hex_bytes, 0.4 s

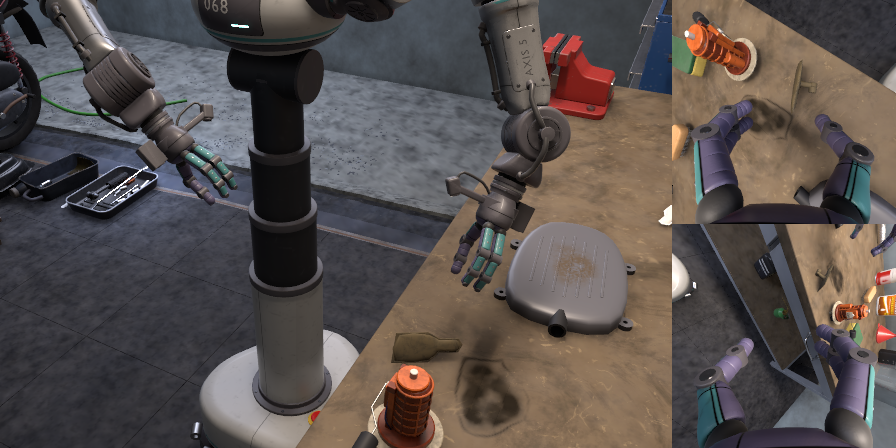R -147 401 686, 63 74 -24, 50 -62 -60, 50, tips 0 -31 96, 8 30 97, -8 30 97. L 147 445 580, -42 81 -40, -11 39 91, 50, tips 0 31 96, 8 -30 97, -8 -30 97. Camera 555, 0 55 84, 100 0 0

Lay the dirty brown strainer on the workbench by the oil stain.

done
